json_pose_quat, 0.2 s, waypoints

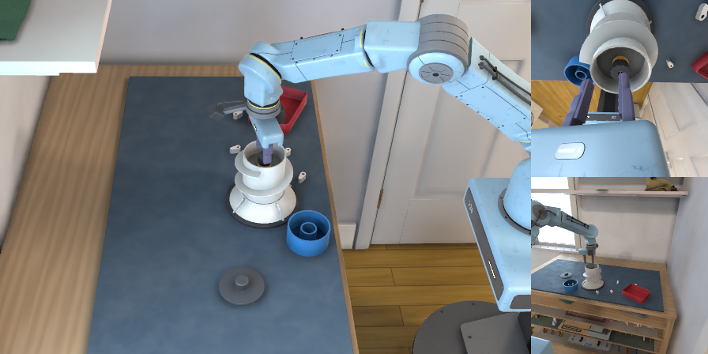R 664 -71 184, 0 0 -100, 25 -97 0, 38. Base. Camera 732 1052 1158, -5 -72 -69, -100 4 4
{"arm": {"position": [0.664, -0.071, 0.184], "rotation": [0.002, -0.992, -0.125, -0.002], "gripper": 0.038}, "base": [0.000, 0.000, 0.000]}

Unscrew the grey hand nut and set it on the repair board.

{"arm": {"position": [0.659, -0.090, 0.180], "rotation": [0.002, -0.996, -0.086, -0.002]}}
